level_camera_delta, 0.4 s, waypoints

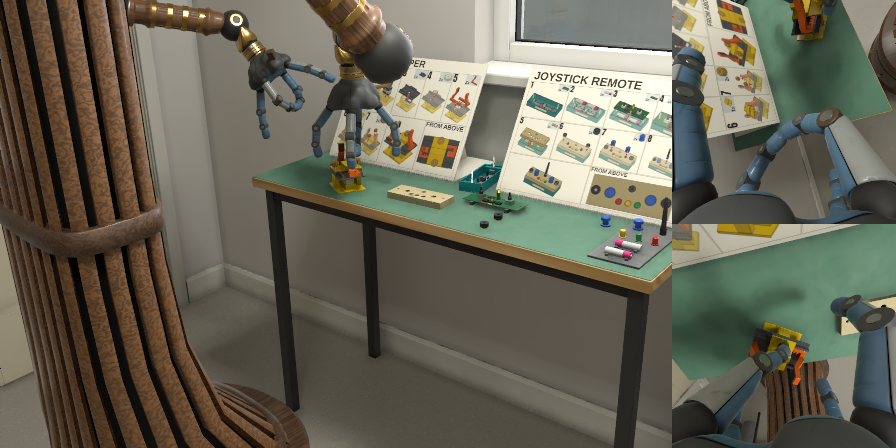R 20 537 1824, 1 100 0, -15 0 -99, 75, tips 0 0 178, 95 1 179, 0 95 179, -94 0 179. L -128 481 2054, 57 79 -23, -38 0 -92, 0, tips 0 8 162, 131 0 169, 0 -8 162, -131 0 169. Base. Camera 629, -2 37 93, 100 6 0

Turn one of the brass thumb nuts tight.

R499512501500503501500t500500500i500500500m500499501r500500500 L500500500t500498499i500500500m500503498r500500500 B500500500
